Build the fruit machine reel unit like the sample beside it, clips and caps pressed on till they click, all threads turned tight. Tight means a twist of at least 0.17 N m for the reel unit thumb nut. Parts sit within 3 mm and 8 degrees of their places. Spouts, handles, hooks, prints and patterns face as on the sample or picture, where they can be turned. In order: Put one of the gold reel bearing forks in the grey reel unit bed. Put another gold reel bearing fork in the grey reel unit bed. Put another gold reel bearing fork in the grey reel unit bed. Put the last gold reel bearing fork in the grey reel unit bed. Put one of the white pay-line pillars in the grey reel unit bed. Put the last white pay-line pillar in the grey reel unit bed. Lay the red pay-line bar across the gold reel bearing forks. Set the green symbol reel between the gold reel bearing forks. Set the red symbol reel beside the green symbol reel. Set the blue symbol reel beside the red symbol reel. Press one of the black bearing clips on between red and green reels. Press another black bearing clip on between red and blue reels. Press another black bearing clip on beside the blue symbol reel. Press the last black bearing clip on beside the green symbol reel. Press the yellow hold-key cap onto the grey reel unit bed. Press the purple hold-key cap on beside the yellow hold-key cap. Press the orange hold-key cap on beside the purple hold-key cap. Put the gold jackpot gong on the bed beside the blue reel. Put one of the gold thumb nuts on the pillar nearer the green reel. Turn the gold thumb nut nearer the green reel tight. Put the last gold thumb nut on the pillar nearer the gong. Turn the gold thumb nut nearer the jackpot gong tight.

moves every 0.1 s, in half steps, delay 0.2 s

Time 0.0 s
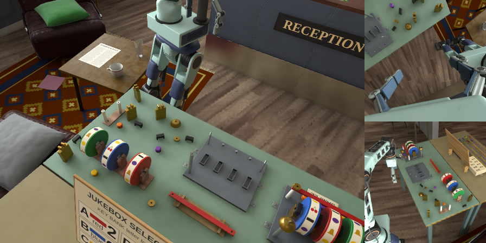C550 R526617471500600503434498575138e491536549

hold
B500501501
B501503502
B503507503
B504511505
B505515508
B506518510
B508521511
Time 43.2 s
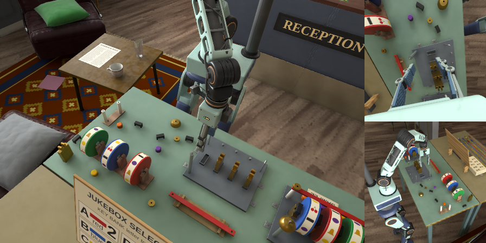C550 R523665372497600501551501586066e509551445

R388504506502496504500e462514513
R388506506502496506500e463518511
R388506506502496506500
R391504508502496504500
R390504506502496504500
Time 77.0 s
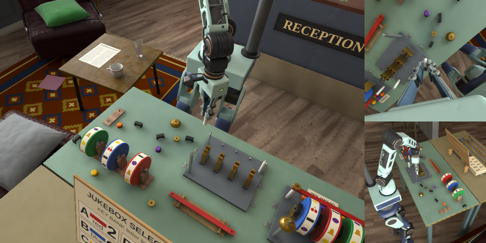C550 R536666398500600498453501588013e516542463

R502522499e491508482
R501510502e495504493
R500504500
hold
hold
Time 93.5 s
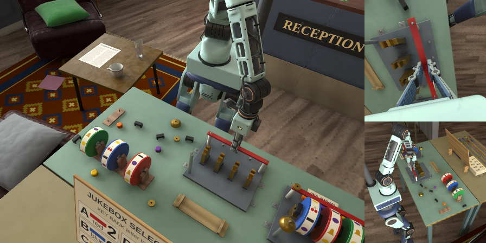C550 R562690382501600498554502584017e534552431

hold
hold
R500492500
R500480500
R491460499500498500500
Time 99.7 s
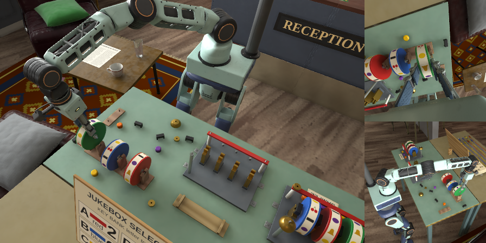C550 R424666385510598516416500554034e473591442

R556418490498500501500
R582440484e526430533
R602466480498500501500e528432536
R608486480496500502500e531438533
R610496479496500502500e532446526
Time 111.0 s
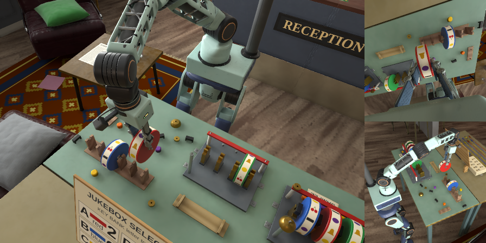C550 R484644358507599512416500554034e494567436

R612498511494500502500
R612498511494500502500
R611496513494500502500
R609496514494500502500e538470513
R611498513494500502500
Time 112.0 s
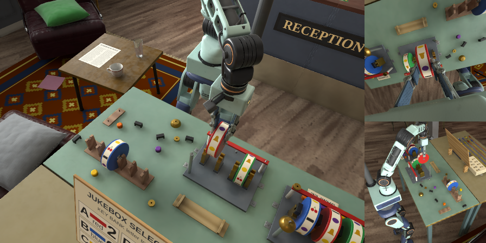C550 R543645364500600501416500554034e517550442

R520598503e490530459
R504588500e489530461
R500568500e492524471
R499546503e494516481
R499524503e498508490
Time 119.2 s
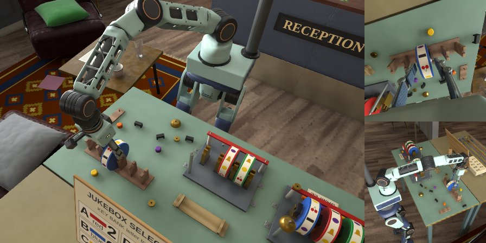C550 R446685371509598516416499553058e476592435

R500500500500500500460
R500500500500500500460
R500500500500500500460
R500500500500500500461
hold
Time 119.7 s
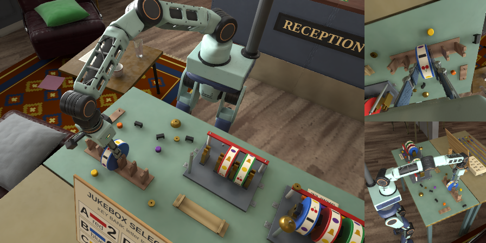C550 R446685371509598516416499553035e476592435

hold
hold
R500488500
R500474500
R500448500e503482507
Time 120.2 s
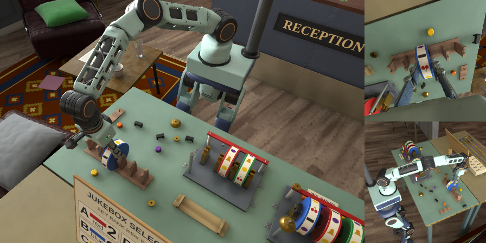C550 R446684371509598516415499553034e476592435

R500426500e507476508
R502406499e514466507
R513394499
R544408502498500501500
R579434504496500502500
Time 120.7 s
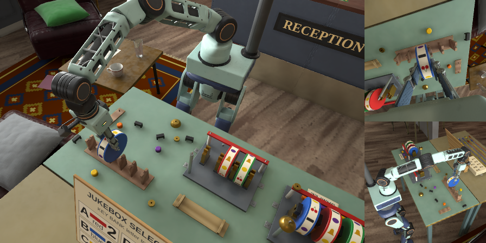C550 R447664371509598516416499554034e479584438

R601458504495500504500
R607472504495500504500
R610482505496500502500e536446531
R612484504494500500500
R612482504494500502500
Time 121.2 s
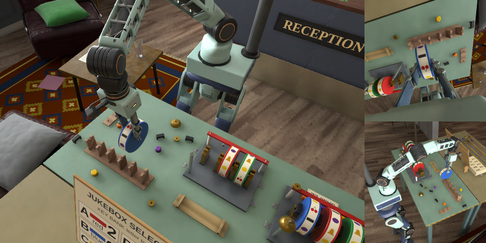C550 R473653372505599511415498553034e489564447

R612480504494500502500
R611482502496500502500
R609484503496500502500e543466511
R609484503494500502500e543470511
R612484504494500502500
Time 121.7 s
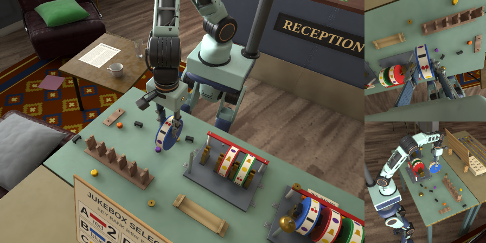C550 R503649372502600506416499553034e502552452

R612486504494500502500
R607494502494498502500
R598520503494498502500
R588550503496500502500e518502475
R555580502498500501500e495518461
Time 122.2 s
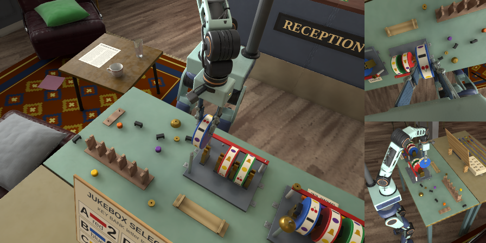C550 R532648373499600500415499553034e516545452

R522596502e483528453
R504590500499500498500e483528457
R500570500e486524467
R499546503
R499526503
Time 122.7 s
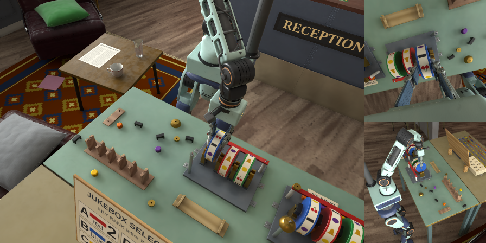C550 R540671373498600499415499553034e513552441

R500508500
hold
hold
hold
hold
R498500501499500498500
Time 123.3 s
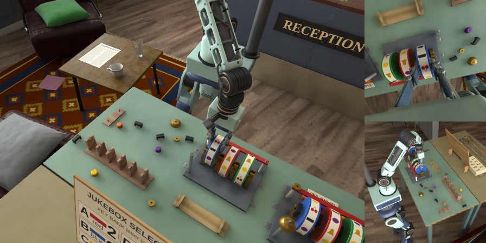C550 R540674373498600499415499553034e513553439

R498502501
R498506501
R500506500
R500506500
R500506500
R501508502496500502500
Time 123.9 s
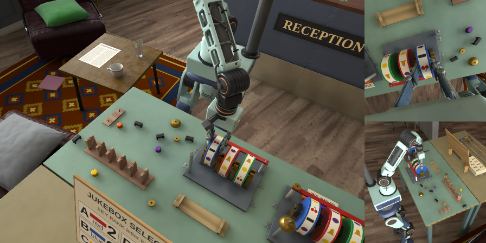C550 R540676373499600499415500553034e512554439

R502510506493500503500
R502510506
R502512504
R501512502
R503508501500500500500
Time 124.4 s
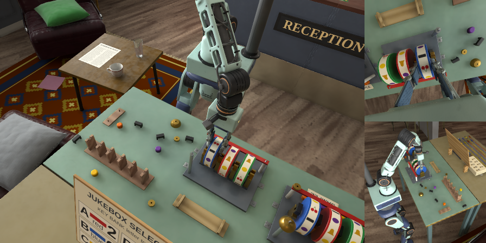C550 R540679374498600495415501553034e514553438

R500502500
hold
hold
R499502498500500500510
R500502500500500500507
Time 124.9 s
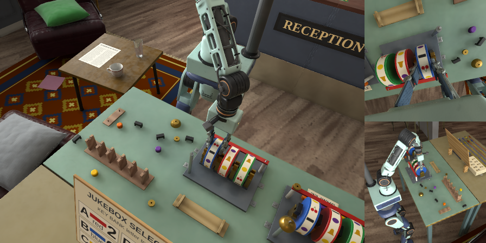C550 R540680374498600495415500553034e514554438

hold
hold
R500492500
R499482498
R497460499
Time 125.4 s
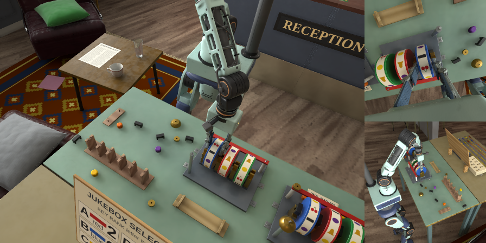C550 R540680374498600496415500553041e514553438

R498436501
R479436513500490500511e496474549
R450464531502476499500e477482555
R425496543502468499500e465492553
R420518548502464499500e460502544
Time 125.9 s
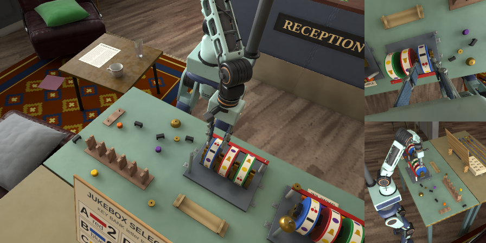C550 R537668376498600495413500549045e513548449

R421530549502462499500e455508538
R421534549504464498500e452512535
R418536548502464499500e451516533
R418536548503462501500e452518535
R419536550503462501500e452522535
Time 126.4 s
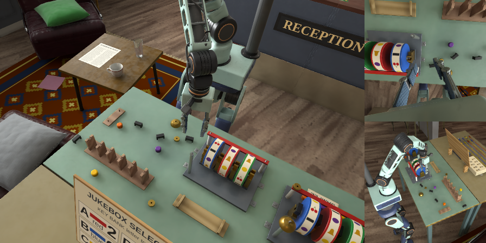C550 R515674389500600497402501517052e501550460

R422538547503464501500e453524532
R424546546503466501500e451530528
R430558541503468501500e451536518
R446564533501474502500e457538505
R467562520501484502500e466534490
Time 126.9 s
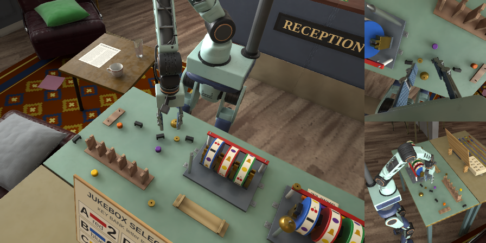C550 R494685402501600499401501484052e487558468

R488548507
R496530502
R500514500
hold
hold
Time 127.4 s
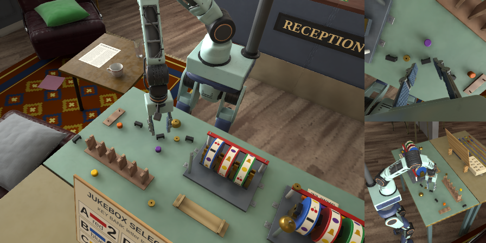C550 R487698406500600500404500474052e481564465

R500500500
hold
hold
hold
R500510500
R498522501500498500500
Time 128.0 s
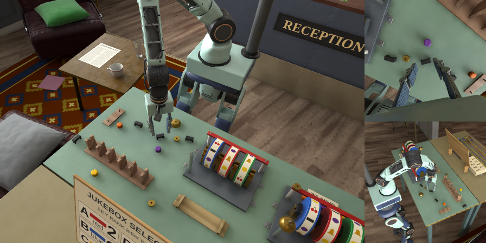C550 R487698406500600500403500474052e481564465

R498532501
R498536501
R499532503
R500522500
hold
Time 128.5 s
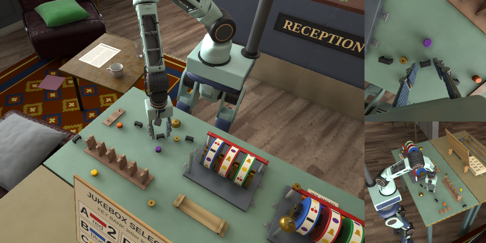C550 R487706406500600500404500473052e479568461

R500502500
hold
R501500502500500500460
R501500502500500500460
R500500500500500500460
R500500500500500500460
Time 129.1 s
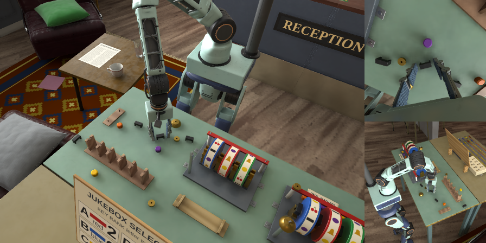C550 R487708406500600500404500473046e479569460

R500500500500500500466
hold
hold
hold
hold
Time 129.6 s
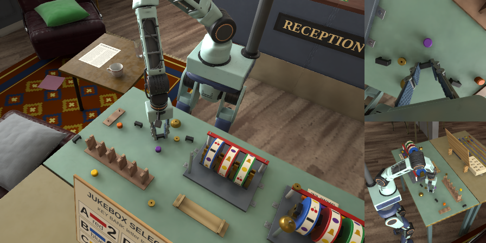C550 R487708406500600500404500473033e479569460

hold
R500490500
R500474500e504490516
R500452500e510478530
R501434497
R510416492500498500500
R524406484502492499500
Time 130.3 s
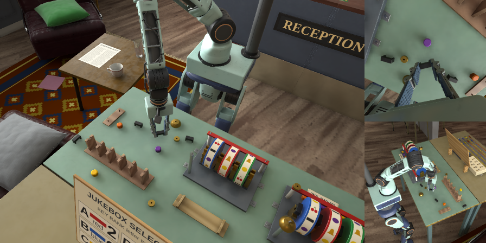C550 R487698406500600500404500473033e481564466

R545410473502486499500
R564428461500482500500e529476497
R578448449500476500500
R586464446500474500500
R593472443499474498500
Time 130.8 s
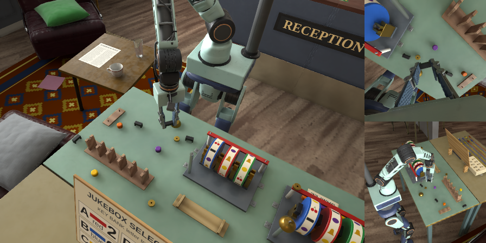C550 R500677398499600500408499460033e491555467

R591474443499474498500
R591474443499472498500e512512443
R590476444500474500500e512516443
R591474443500474500500
R591474443499474498500
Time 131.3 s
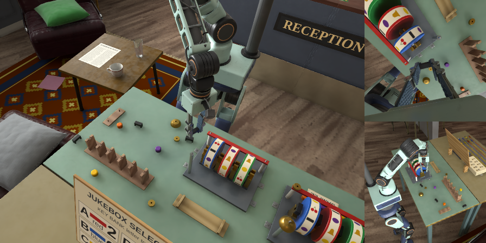C550 R525670382499600500421500439033e496556452

R590476444499474498500
R588478445497474499500e528520435
R590484444498472501500e529528432
R587496448498474501500
R564522461499482498500
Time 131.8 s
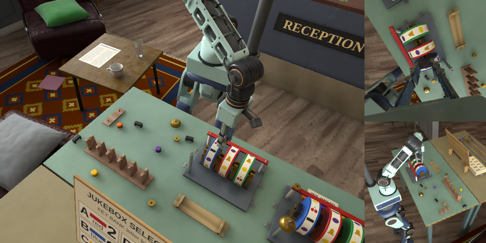C550 R550663367500600500439500421033e503562434

R539540478499490498500
R514536492
R503522497497498499500
R498510501
R498504501
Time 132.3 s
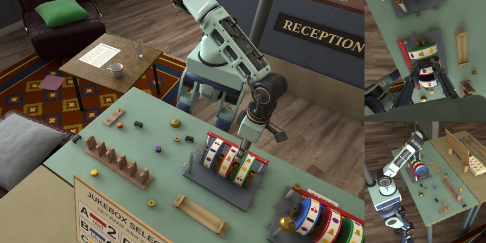C550 R559670361500600499447500415033e508568424

hold
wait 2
R501504502
R501508502502502499500
R501510502
R500508500
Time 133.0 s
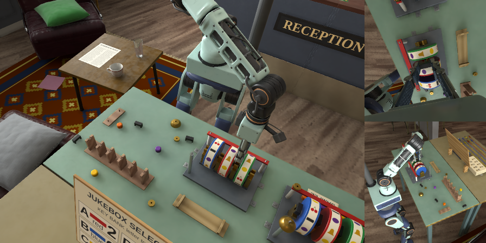C550 R559671362500600499447500415033e508568424

R500508500
R500510500
R500510500
R500510500
hold
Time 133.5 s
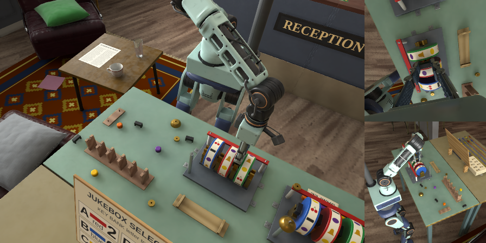C550 R559674362500600500446500416033e508569423

hold
R500500500
hold
R500502500
R500512500
R500524500
R500530500
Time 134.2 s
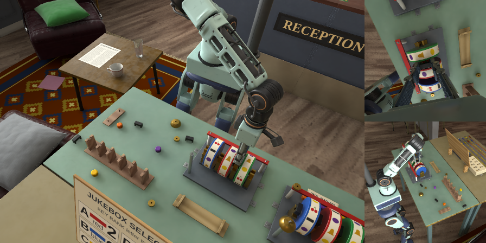C550 R559675362500600500446500416033e508570423

R498528501e494514491
R498520501e493510494
R500512500e497506497
R500510500e499504498
R500512500e498504496
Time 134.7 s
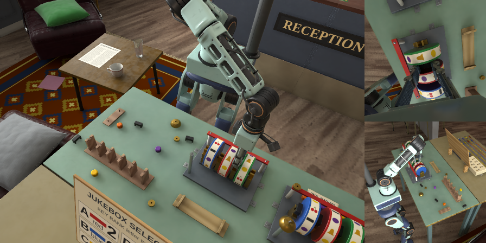C550 R559682362501600500446500416033e507573420

R500512500e498504496
R502512499
hold
hold
hold
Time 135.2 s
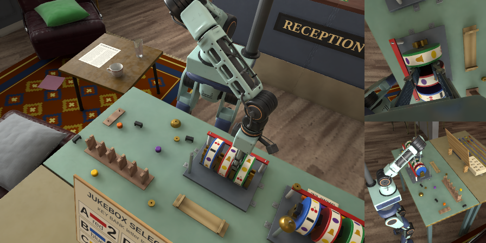C550 R559685362500600500446500416033e507574419

R500506500
R500512500
R500518500
R498526501
R499532503
R499538503
R498538501502500499500
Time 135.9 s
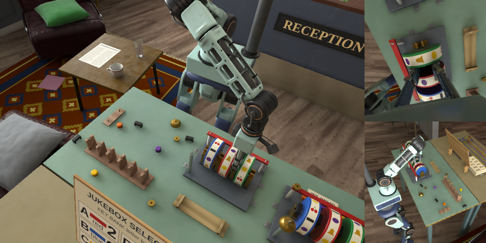C550 R559685362500600499446499416033e508574419

R498536501
R500526500
R501518502
hold
R501516502
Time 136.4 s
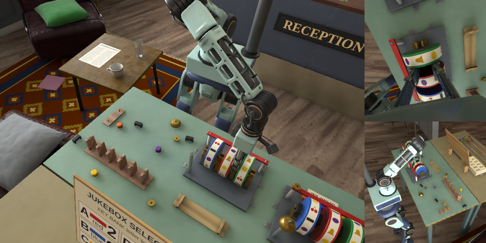C550 R559685362500600499446500416033e508574419

hold
hold
R500510500
R500502500
R500500500
R501498502
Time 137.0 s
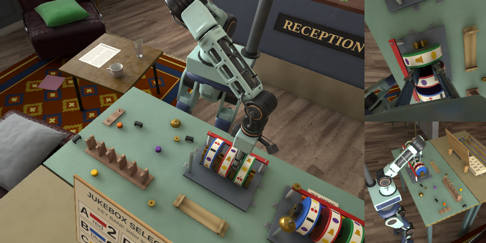C550 R559685362500600500446500416033e508574419

hold
hold
R500498500
R500500500500500500510
R500500500500500500508
hold
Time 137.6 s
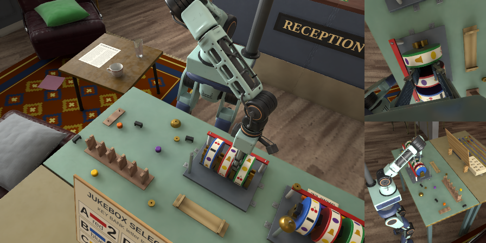C550 R559685362500600499446500416033e508573419

hold
R500498500
R500486500
R500470500
R500442500e496480521
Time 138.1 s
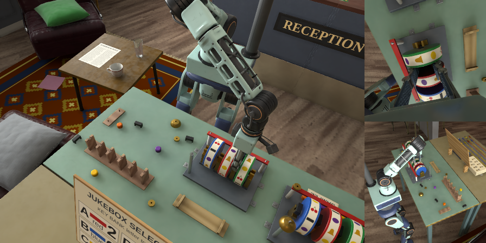C550 R559684362501600500446500416041e508573420

R494422502500502500511e493470531
R470424516500512500500e487458548
R444442533500522500500e479454565
R423472549502532499500e472458574
R410498556502538499500e470464575
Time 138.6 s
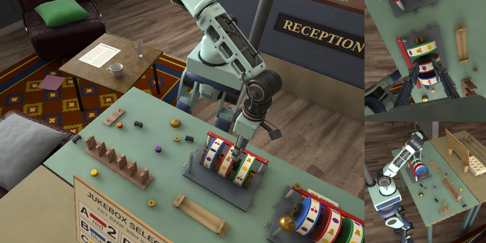C550 R553666365500600499439499421041e505563431

R405514558503540501500e473470571
R406518560503538501500e478474569
R407520559501538502500e482478568
R407518559501538502500
R409518557502538499500
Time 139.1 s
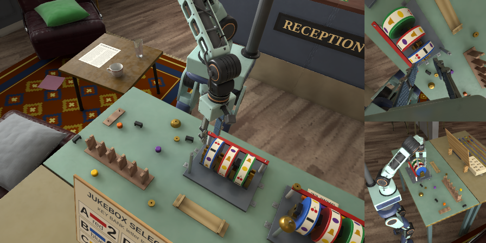C550 R528669381500600499415500447052e498555451

R407520557502540499500
R406520560503540501500
R409518558501538502500e492492551
R409518557501538502500e489496548
R406520560501538502500e489500543
